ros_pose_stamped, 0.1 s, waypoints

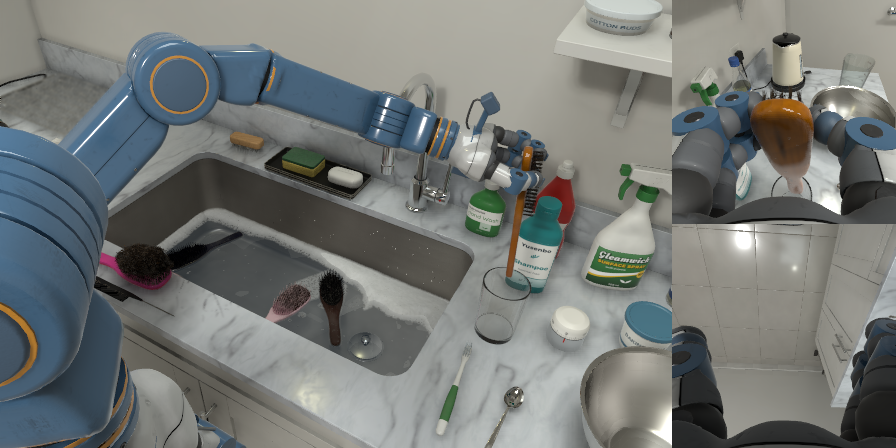R 446 42 703, 0 0 -100, 0 100 0, 115, tips 0 -72 116, 15 70 117, -15 70 117. L 519 703 621, 94 27 -21, 27 -96 0, 25, tips 0 25 114, 15 -22 116, -16 -24 117. Camera 614 -15 1047, -39 68 -63, 86 51 2
right_pose: {position: {x: 0.4458, y: 0.0422, z: 0.7034}, orientation: {x: 0.000, y: -1.000, z: 0.000, w: 0.000}}
right_gripper: {position: 0.1146}
right_thumb: {thumb_x: 0.0000, thumb_y: -0.0716, thumb_z: 0.1158}
right_index: {index_x: 0.0153, index_y: 0.0704, index_z: 0.1174}
right_middle: {middle_x: -0.0153, middle_y: 0.0704, middle_z: 0.1174}
left_pose: {position: {x: 0.5186, y: 0.7035, z: 0.6205}, orientation: {x: -0.770, y: -0.107, z: -0.623, w: 0.086}}
left_gripper: {position: 0.0252}
left_thumb: {thumb_x: 0.0000, thumb_y: 0.0246, thumb_z: 0.1142}
left_index: {index_x: 0.0147, index_y: -0.0219, index_z: 0.1161}
left_middle: {middle_x: -0.0158, middle_y: -0.0244, middle_z: 0.1167}

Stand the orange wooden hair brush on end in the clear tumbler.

right_pose: {position: {x: 0.4453, y: 0.0417, z: 0.7036}, orientation: {x: 0.000, y: -1.000, z: 0.000, w: 0.000}}
left_pose: {position: {x: 0.5181, y: 0.7031, z: 0.6206}, orientation: {x: -0.770, y: -0.106, z: -0.623, w: 0.088}}
left_gripper: {position: 0.0105}
left_thumb: {thumb_x: 0.0000, thumb_y: 0.0109, thumb_z: 0.1070}
left_index: {index_x: 0.0152, index_y: -0.0119, index_z: 0.1105}
left_middle: {middle_x: -0.0155, middle_y: -0.0119, middle_z: 0.1109}
